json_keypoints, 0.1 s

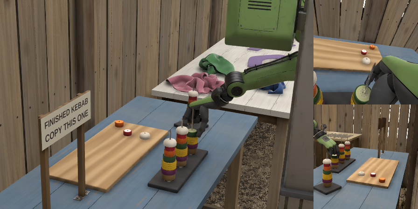R 267 -260 99, 16 30 -94, 88 -48 0, 29, tips 15 16 125, 15 77 125, 6 44 67, -10 41 59. Base. Camera -91 1356 802, 27 -90 -35, -95 -30 3
{"arm": {"points": [247.6, -295.1, 211.8, 245.5, -247.8, 98.8, 288.9, -271.3, 98.9], "thumb": [14.5, 16.1, 124.6], "index": [15.4, 77.0, 125.5], "middle": [6.0, 43.9, 67.3], "ring": [-10.1, 41.2, 59.2]}, "base": [0.0, 0.0, 0.000]}

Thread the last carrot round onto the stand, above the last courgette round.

{"arm": {"points": [247.6, -295.3, 212.7, 245.2, -247.8, 99.7, 289.1, -271.6, 99.8], "thumb": [14.6, 15.0, 124.6], "index": [15.5, 77.7, 125.5], "middle": [6.0, 43.9, 73.3], "ring": [-10.1, 40.2, 65.2]}, "base": [-0.1, 0.0, 0.000]}
